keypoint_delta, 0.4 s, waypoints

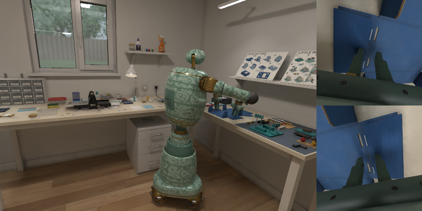R 743 475 1542, -9 97 24, 37 25 -89, 25. L 653 475 1753, 10 96 -24, 37 -26 -89, 25. Base. Camera 501, 1 26 97, 100 -4 0

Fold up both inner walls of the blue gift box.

R515461464500499503503500495 L485460536502500498498502507 B500500500
